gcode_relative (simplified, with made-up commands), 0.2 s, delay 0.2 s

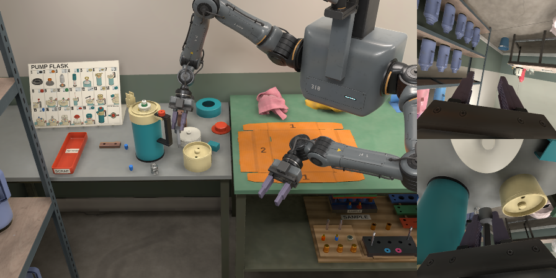R 346 -543 868, 55 20 -81, -43 90 -7, 25. L 537 20 924, 92 0 -39, 0 100 0, 49. Base. Camera 1463 543 1876, -63 -52 -57, -62 78 -3

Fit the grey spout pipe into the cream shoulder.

T1 G91 G1 X-2.1 Y-0.9 Z33.4 A-8.0 B2.3 C11.2 S19.3
